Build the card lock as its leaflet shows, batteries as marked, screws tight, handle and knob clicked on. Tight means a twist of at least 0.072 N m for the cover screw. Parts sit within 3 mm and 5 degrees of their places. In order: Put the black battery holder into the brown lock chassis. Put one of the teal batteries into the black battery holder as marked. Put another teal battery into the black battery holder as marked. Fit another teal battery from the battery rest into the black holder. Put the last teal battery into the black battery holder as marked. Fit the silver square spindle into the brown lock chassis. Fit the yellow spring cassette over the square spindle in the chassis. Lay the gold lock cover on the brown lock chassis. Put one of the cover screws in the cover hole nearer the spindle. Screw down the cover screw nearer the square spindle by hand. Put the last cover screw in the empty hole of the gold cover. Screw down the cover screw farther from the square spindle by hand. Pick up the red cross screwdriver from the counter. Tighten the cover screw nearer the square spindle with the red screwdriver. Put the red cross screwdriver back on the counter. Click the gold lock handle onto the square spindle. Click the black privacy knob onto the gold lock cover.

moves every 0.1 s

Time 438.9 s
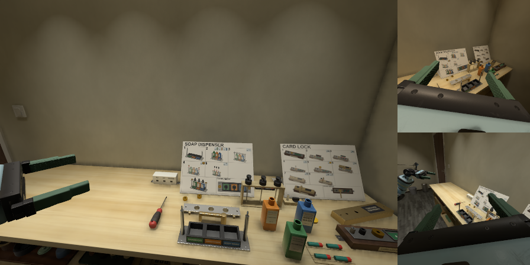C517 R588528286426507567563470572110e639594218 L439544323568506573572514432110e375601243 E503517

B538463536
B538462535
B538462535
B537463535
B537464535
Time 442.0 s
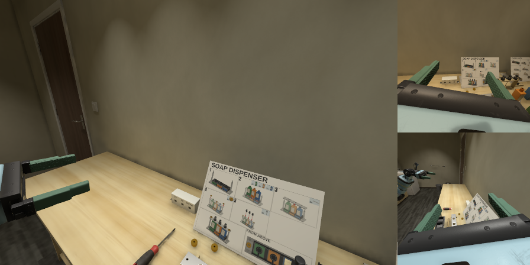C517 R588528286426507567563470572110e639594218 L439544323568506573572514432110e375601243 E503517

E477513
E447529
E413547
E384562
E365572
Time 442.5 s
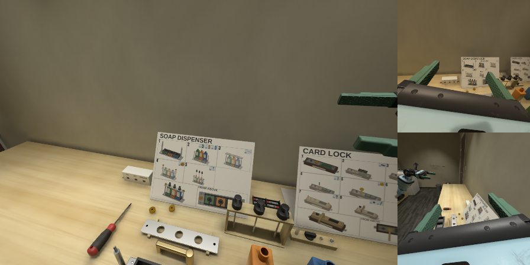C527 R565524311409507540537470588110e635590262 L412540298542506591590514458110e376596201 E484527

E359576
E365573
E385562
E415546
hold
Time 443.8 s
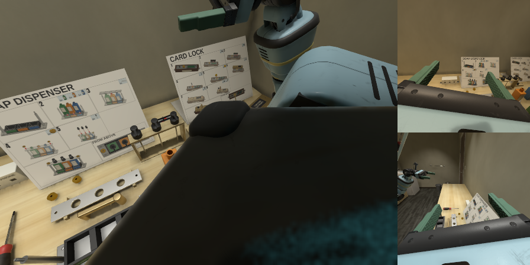C550 R489515334406508468467472590109e575580346 L387531219468506594594514531110e427587125 E441551

R488523515492508485460
R484532521489511479460
R481538525487514476460
R480541527487517475460
R481541527488519475469
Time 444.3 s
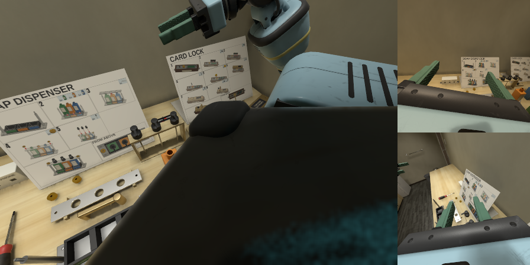C550 R480533346410540484483502599037e582568349 L387531219468506594594514531110e427587125 E441551

R483539527489520475500
R484538527490522475500
R484538526492524476500
R485537526494526477500
R485536527495527478500
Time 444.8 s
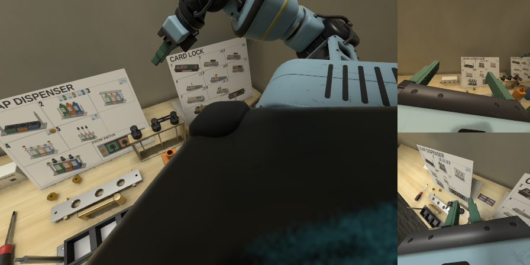C550 R471555361435576508531517594020e580535354 L387531219468506594594514531110e427587125 E441551

R484536527495529481500
R484537527496530483500e447439499
R484537528497531484500e437456499
R484536526498530486500
R488533518499522490500
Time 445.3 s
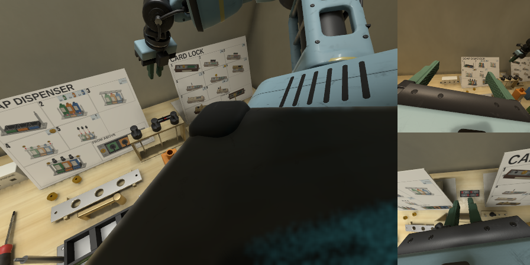C550 R463573374470592526576506564020e551505353 L387531219468506594594514531110e427587125 E441551

R493528510500513494500
R498520505500506497500
R500513501500502500500
hold
R500502499
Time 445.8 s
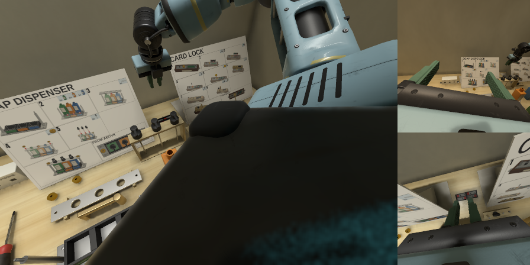C550 R460585378483594530587500549020e541505353 L387531219468506594594514531110e427587125 E441551

hold
hold
R500506501
R500514501
R499526501
R499536501
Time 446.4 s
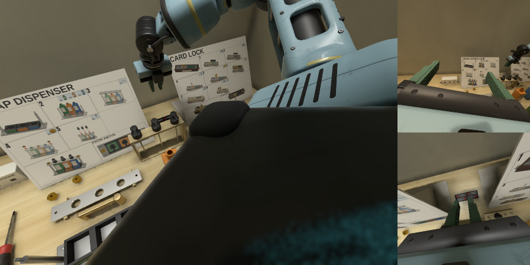C550 R460592378483594530587500550020e539507354 L387531219468506594594514531110e427587125 E441551

R499542501
R499544501
R500545501
R500542501
R500539501
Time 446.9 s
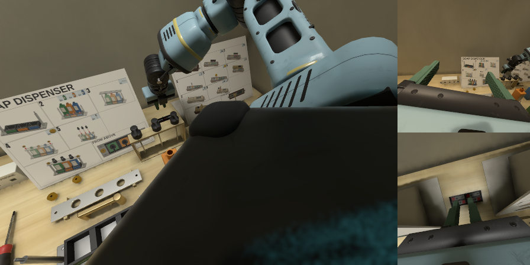C550 R460616379483594530587500550020e529516357 L387531219468506594594514531110e427587125 E441551

R499533501e488519503
R500523500
R500514500
R500505500
hold
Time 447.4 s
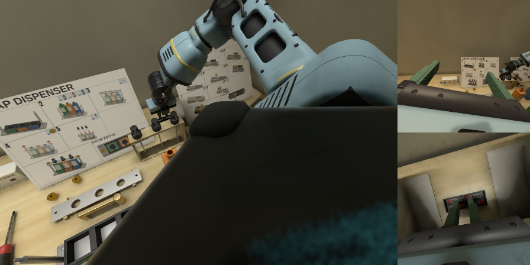C550 R460627379483594530587500550020e525523357 L387531219468506594594514531110e427587125 E441551

R500500500
hold
R500501500
R500506500
R500512501500500499500
R500513501
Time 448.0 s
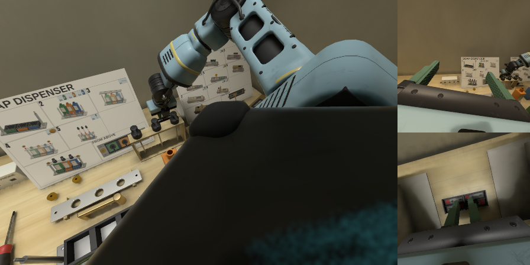C550 R460630379483594530587500550020e524524357 L387531219468506594594514531110e427587125 E441551

R500510500
R500505500
hold
hold
R500500500500500500496
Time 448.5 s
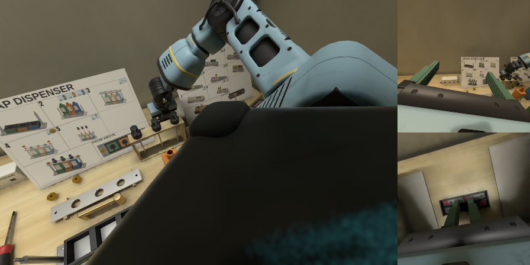C550 R460633379484594530587500549019e522526357 L387531219468506594594514531110e427587125 E441551

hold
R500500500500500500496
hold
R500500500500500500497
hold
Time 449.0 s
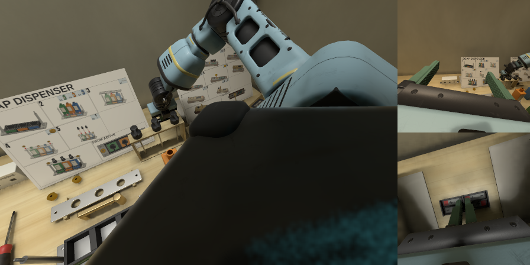C550 R460633379484594530587500549008e522526357 L387531219468506594594514531110e427587125 E441551

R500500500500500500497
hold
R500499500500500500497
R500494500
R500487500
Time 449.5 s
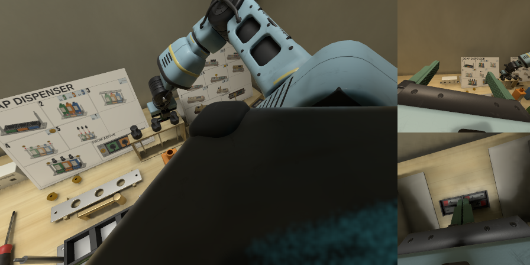C550 R459631379484594530587500550002e523525357 L387531219468506594594514531110e427587125 E441551

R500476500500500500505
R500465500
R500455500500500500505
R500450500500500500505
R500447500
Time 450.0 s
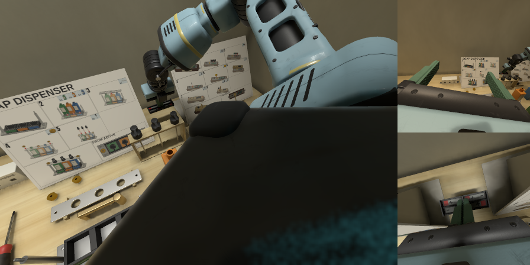C550 R459611379483594530587500550002e531514356 L387531219468506595594514531110e427587125 E441551

R500447500
R500446500
R499446500e516483494
R499448500e513485494
R500453500e510487494
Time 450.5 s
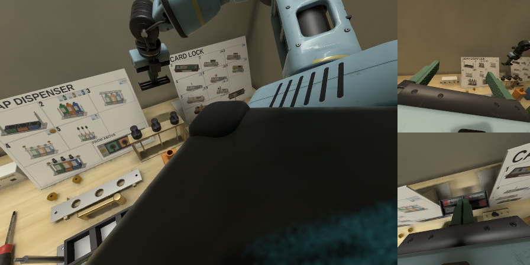C550 R459582379483594530587500550002e541504353 L387531219468506595594514531110e427588125 E441551

R500464500
R500477500
R500490501
hold
hold
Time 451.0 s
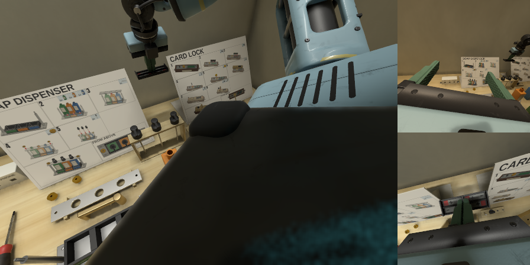C550 R459570380483594530587500550002e543501351 L387531219468506594594514531110e427587125 E441551

R500500500
B499500499
B495502492
B488505480
B480508465
B472511452
